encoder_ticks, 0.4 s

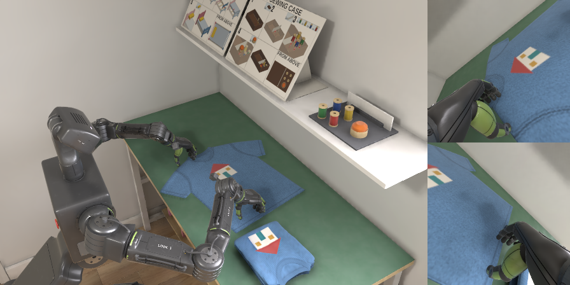R joints 72 38 -72 96 50 -70 47, 576 -136 40, 1 1 -100, 98 19 1, 60, tips 15 10 124, 21 85 126, 4 85 125, -12 85 122, -28 87 110. L joints 52 59 -52 117 43 -82 59, 494 278 34, 0 0 -100, -98 -18 0, 60, tips 15 -9 125, 21 -84 125, 4 -85 125, -12 -85 122, -28 -87 110. Torso joints 301. Base. Camera 2 -1179 1239, 32 74 -59, 90 -44 -6
2864,2480,1224,3141,2613,1248,2585,60,15,10,124,21,85,126,4,85,125,-12,85,122,-28,87,110,2634,2717,1454,3378,2532,1111,2723,60,15,-9,125,21,-84,125,4,-85,125,-12,-85,122,-28,-87,110,301,0,0,2048

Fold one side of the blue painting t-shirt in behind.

2859,2480,1222,3140,2608,1253,2585,60,15,9,124,21,85,126,4,85,125,-12,86,122,-27,88,110,2628,2715,1451,3376,2524,1117,2726,61,15,-9,125,21,-85,125,4,-85,125,-12,-85,122,-27,-88,110,301,0,0,2048
